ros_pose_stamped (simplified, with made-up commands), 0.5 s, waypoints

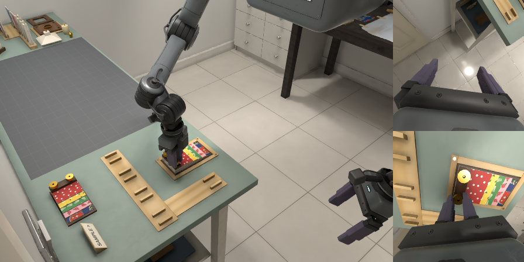R 327 -151 50, 0 0 -100, -93 -38 0, 22. L 199 348 173, 36 -32 -88, -69 -73 -1, 94. Base. Camera 730 524 830, -45 -62 -64, -80 60 -2
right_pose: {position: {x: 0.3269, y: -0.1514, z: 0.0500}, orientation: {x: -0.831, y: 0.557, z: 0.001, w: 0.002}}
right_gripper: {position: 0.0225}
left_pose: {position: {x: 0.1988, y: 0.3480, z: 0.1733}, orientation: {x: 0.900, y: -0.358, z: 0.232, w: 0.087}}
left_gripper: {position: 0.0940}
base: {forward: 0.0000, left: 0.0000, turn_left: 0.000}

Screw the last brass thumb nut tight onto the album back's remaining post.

right_pose: {position: {x: 0.3270, y: -0.1528, z: 0.0500}, orientation: {x: -0.447, y: 0.895, z: 0.002, w: 0.000}}
right_gripper: {position: 0.0135}
left_pose: {position: {x: 0.1987, y: 0.3477, z: 0.1732}, orientation: {x: 0.900, y: -0.358, z: 0.232, w: 0.087}}
base: {forward: 0.0000, left: -0.0002, turn_left: 0.000}
